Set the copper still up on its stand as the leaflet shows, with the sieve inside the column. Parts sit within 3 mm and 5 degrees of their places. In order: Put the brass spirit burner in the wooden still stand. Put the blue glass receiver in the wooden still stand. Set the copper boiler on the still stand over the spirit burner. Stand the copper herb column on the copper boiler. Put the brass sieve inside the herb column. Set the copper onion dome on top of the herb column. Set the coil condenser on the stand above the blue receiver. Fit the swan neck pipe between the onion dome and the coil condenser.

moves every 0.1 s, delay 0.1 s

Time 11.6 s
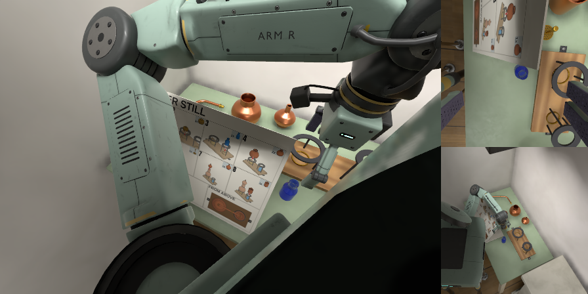C553 R546575302497600507540495592120e465537326

hold
R498495504501503501500
R494486511501506502500
R487481524502510503500e491501497
R480482538503514504500e479497491
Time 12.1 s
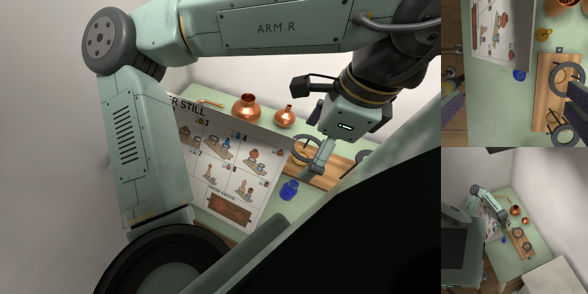C553 R544571307495599509547494588120e463537325

R475486546504516504500e474497488
R473489549504516504500e473496486
R473492551504516504500e473494483
R473494551504515505460e477494484
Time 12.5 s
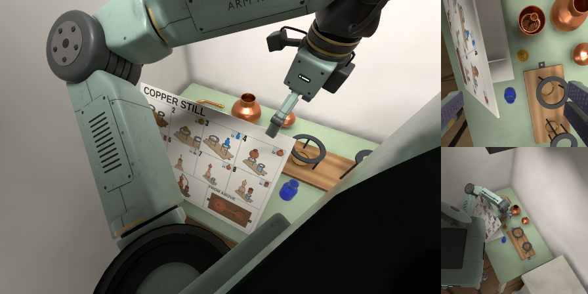C553 R533566328493599515567493574120e452536320

R472495551504514505460e481500489
R472495552504514504460e483497487
R472495551504515504460e485500490
R473495551505515504460e489505495
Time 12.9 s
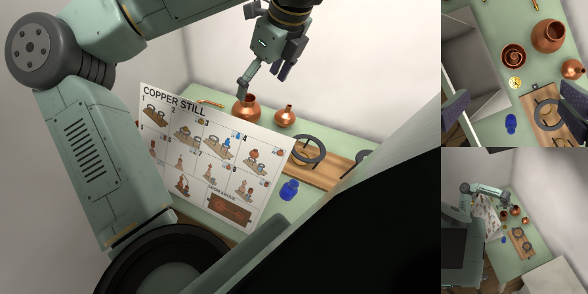C553 R522563349491597521581495558100e445535315

R473495552505515504460e492509500
R473496552504514504460e493509500
R472495552504515504462e496507501
R474496551505515504500e497507501
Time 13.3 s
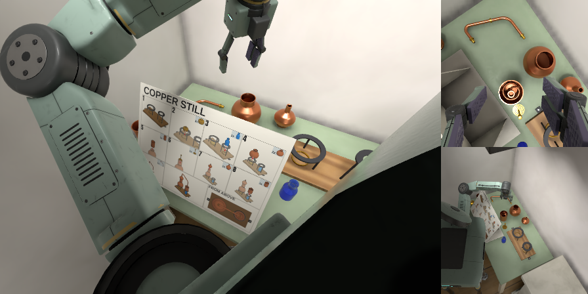C553 R510561371491596527592497539063e442539315

R477496544505513504500e499505502
R482497536504510503500e500503502
R488497523503506502500
R496499510
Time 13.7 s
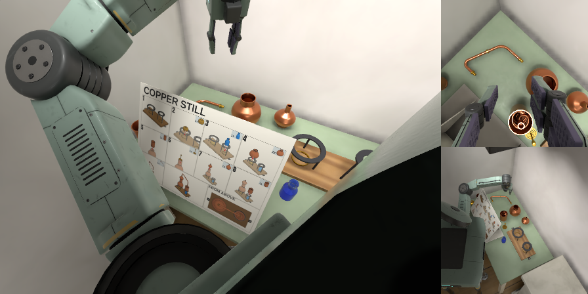C553 R502560386492594532597500525044e442540316

hold
hold
R499500500
R494500497500496499500
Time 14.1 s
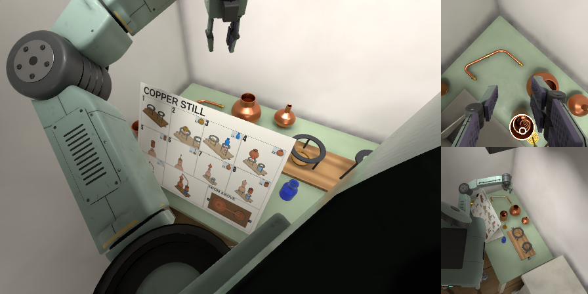C553 R502560386491594533597500525044e442541316

R489501494501492498500
R483501491502487497500
R477500489502483496500
R475500487502481495500
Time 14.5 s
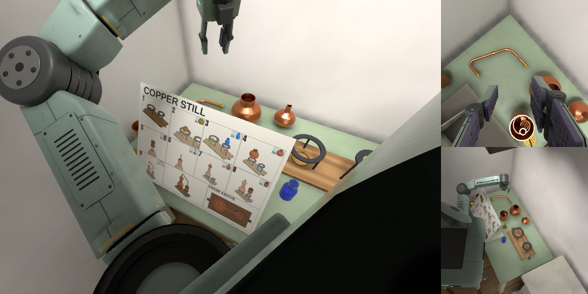C553 R495560383489594534591495541044e437541312

R475501486501481495500e482500483
R475501487501482495500
R475500487502482495500
R475500486502481496500e483490476
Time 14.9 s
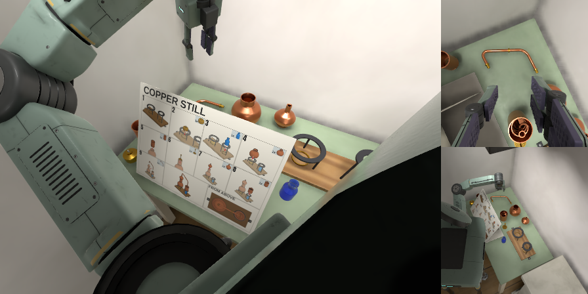C553 R485560377488593533576487564044e429542305

R475501486501481496500e485485473
R475500487501481495500e486492477
R475501487502481495500e486500480
R474501487502481495500
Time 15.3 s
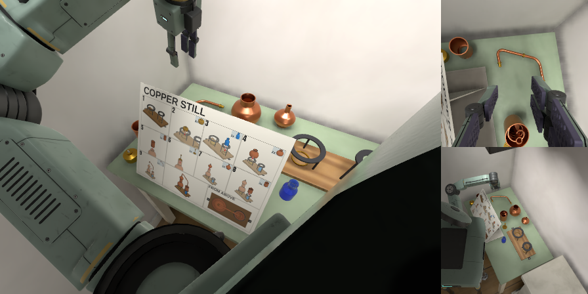C553 R474561372485593532554481582044e422539295

R475501487502482496500
R475501487501482496500
R474501486501481495500
R475500486502481495500e489500479
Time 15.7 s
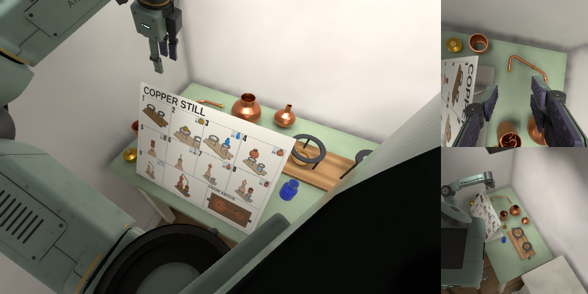C553 R463561366483594530529476593044e417540287

R475501487502481496500
R476501487502481496500
R476501487501482495500
R475501487501482495500
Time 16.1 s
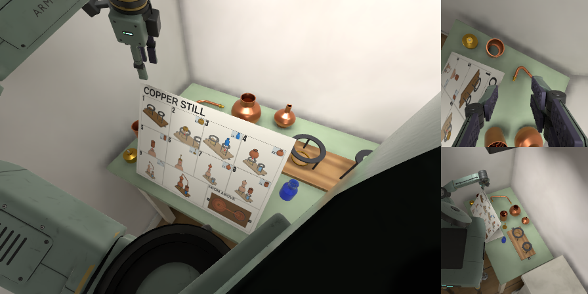C553 R452562360481594528500472596044e413541279

R476501487502482496500e493500480
R477503488502481496500
R478504488502481496500e496494477
R479506489502481495500e498489474
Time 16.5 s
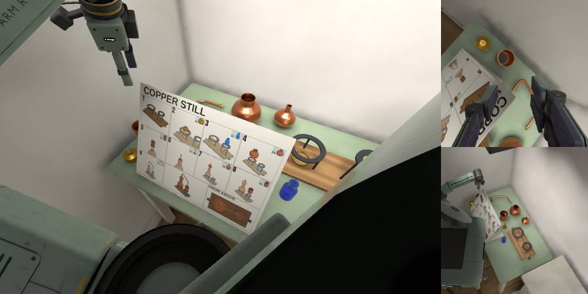C553 R443563355480595525472470591044e410541270

R481507489502481495500e498492477
R482508490502481495500
R483509491502482495500
R483511492502481495500
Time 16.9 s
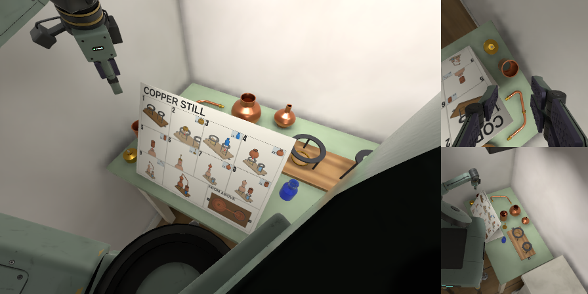C553 R435566351480595523446470579044e408540262

R485512492502481496500
R487513493501482496500e497503489
R488515493502481495500e497504488
R489516494502481495500e497505490
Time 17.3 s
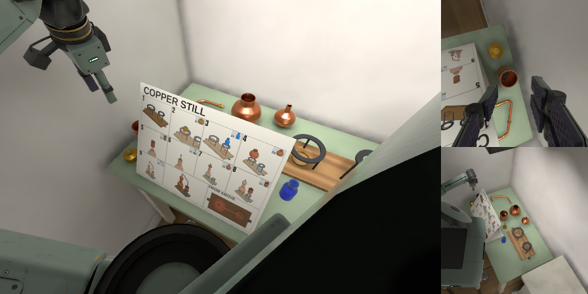C553 R429572348481596520425473560044e407542257

R489517494502481495500
R491518495502482496500
R492520496502482496500
R493521496502481495500
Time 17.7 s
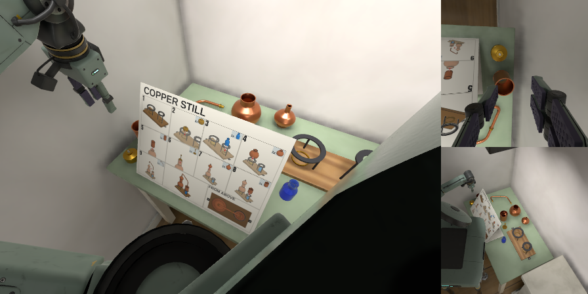C553 R425579346482597518410477537044e405546254

R495522497502481495500e498506494
R496524498502481495500
R497525498502481496500
R498526499502482495500
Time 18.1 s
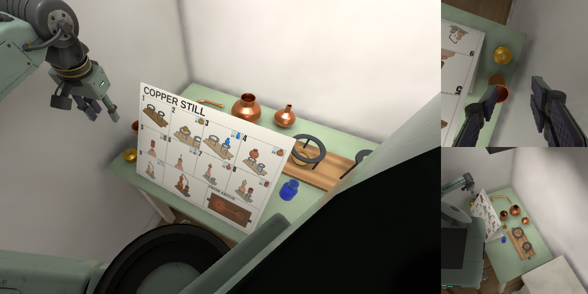C553 R423589345484597516402483509044e404550252

R499527499502482495500
R500528500502481495500
R500527500502481496500e498509499
R500528500502482496500e498509498
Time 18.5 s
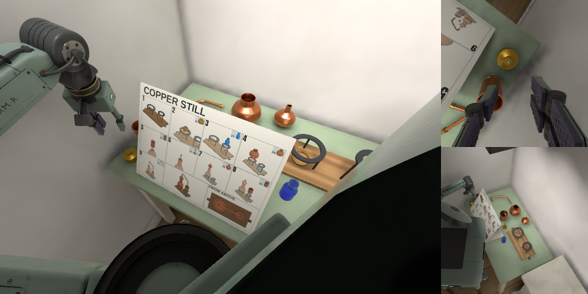C553 R423601345487598515402490482044e402555251

R500528500502482495500
R501528500502481495500
R501526500502482496500e496523498
R500522500502485496500e497521498
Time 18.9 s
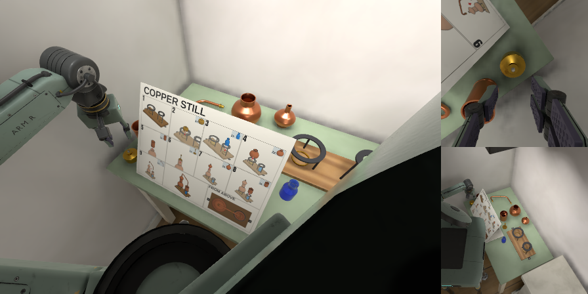C553 R423613345489598514410497456044e401562251

R500517500502489497500
R500509500501494499500
hold
R500500500
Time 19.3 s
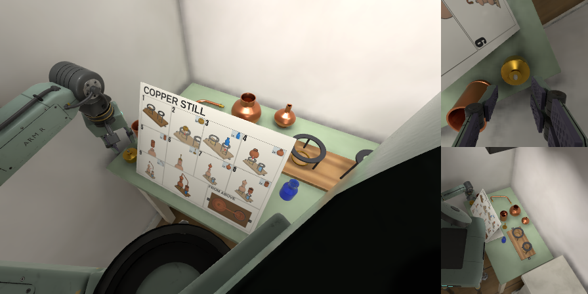C553 R423617345490598515415500447044e401565250

hold
R500502500
R500509499500500499500
R500517498
R499520498
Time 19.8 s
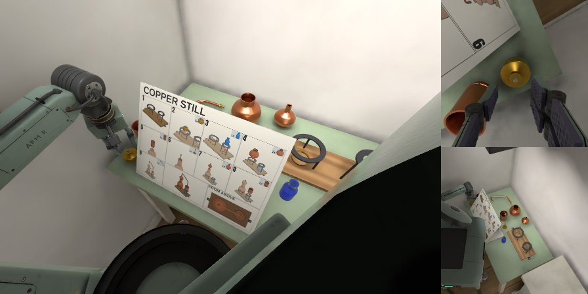C553 R423620345491598515415500447044e401566250

R500520498
R500516499
R500512500
R500507500
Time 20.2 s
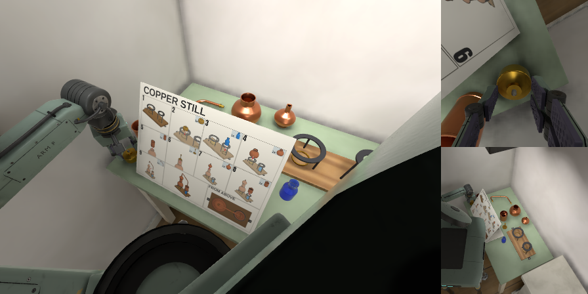C553 R423628344491599515415500447044e400571249

hold
hold
hold
R500500500500499500460
R500500500500499500460
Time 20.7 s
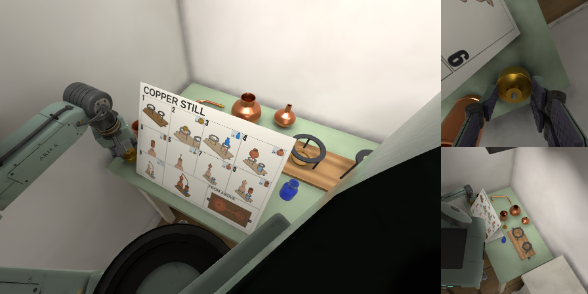C553 R423628344491598515415500447044e400572249

R500500500500500500460
R500500500500501500461
hold
hold
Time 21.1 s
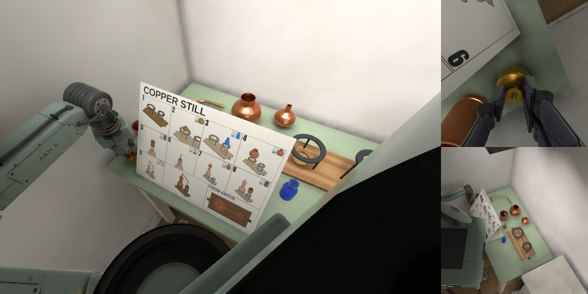C553 R423628344491598515415500447019e400572249

R500500500
hold
hold
hold
R500490500e501491502
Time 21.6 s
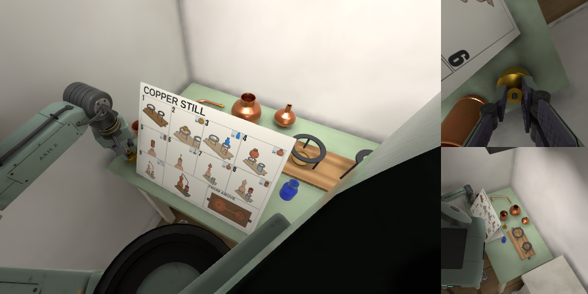C553 R423628344491598515415500447018e400572249

R500478501500499500500e501485503
R501463502e502480506
R502455505500499500500e502477507
R505453510e503476513
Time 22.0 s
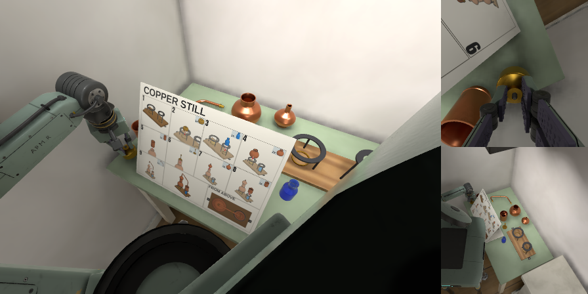C553 R423620344491598515416500446018e401567250

R508453516499499500500e505473522
R512456522499499500500e507474529
R514460527500499500500e509477533
R516464532500498500500e511478536
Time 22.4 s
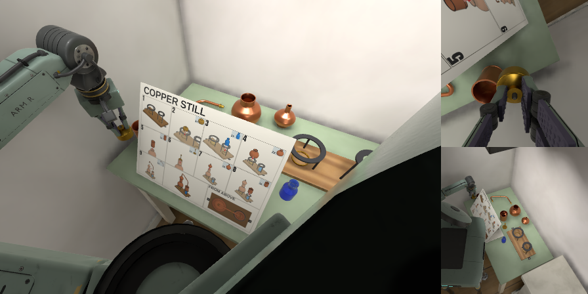C553 R426601350491599514416500445018e403556258

R517468535
R519473538
R520477539501499500500
R521479541e521486541
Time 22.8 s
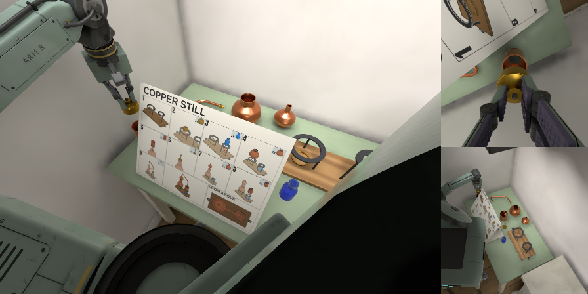C553 R435586367491599513417500444018e410547279

R520481540501499500500e523486539
R516486532501499501500
R512490524
R506495512
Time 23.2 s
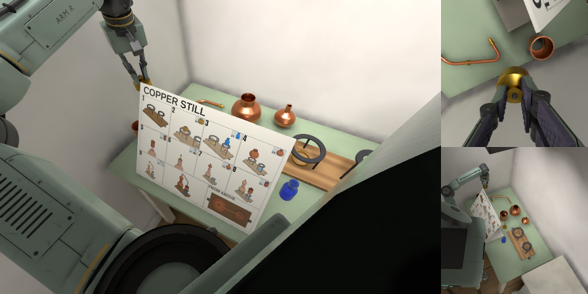C553 R442579382491599513418500442018e419543293

R502498504
hold
hold
hold
R500495500e500494500
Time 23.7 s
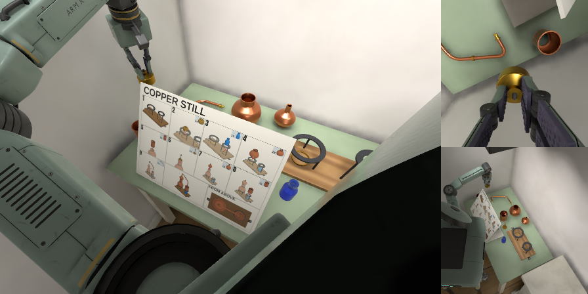C553 R443578384490599514418500442018e420543294

R500488500e500487500
R500483500e500483500
R500487500e500487500
R500494500
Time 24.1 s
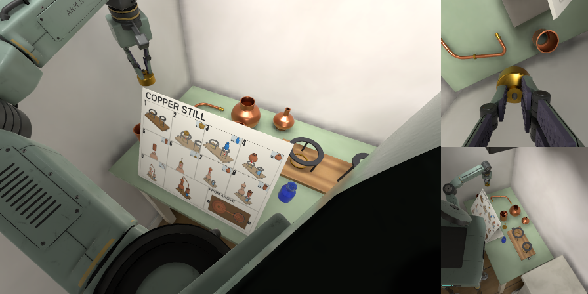C553 R443578384490599514418500442018e420542294

hold
hold
hold
hold
hold
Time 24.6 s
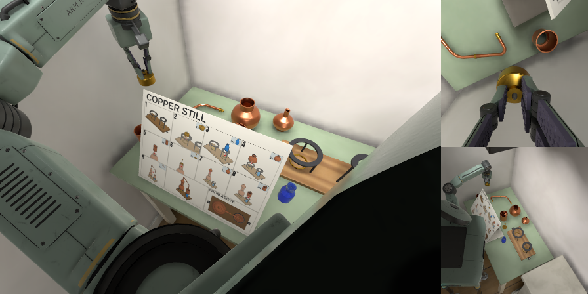C553 R443578384490599514418500442018e420542294

B500503495
B499507487
B498512477
B498517469
B498522460
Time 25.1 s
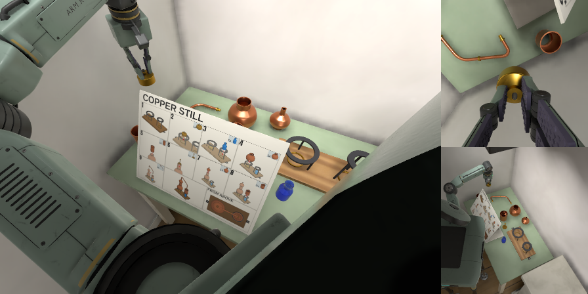C553 R443578384490599514418500442018e420542294

B498525453
B498529445
B497533439
B497536433
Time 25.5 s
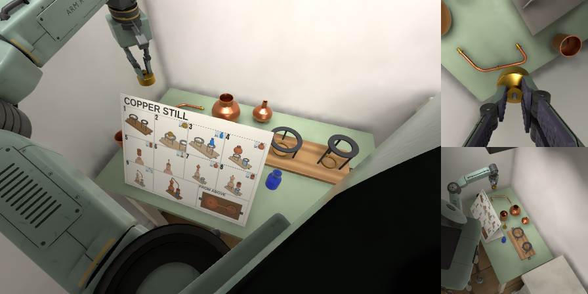C553 R443578384490599514418500442018e420542295

B497539427
B498541424
B497542422
B497544418
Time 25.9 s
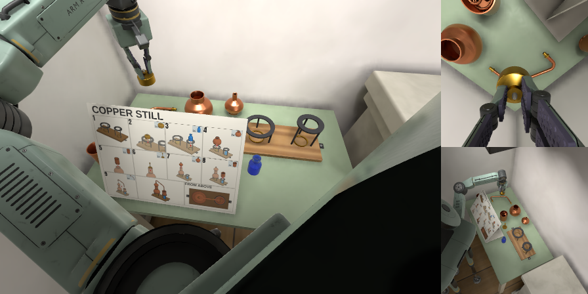C553 R443578384490599514418500442018e421542295

B497544419
B498544419
B498544417
B498543420
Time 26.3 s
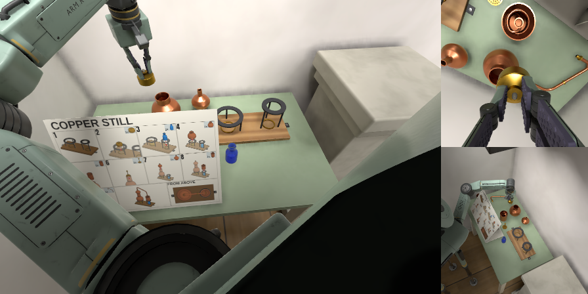C553 R443578384490599514418500442018e421542295

B497542422
B497540426
B497537431
B497533439
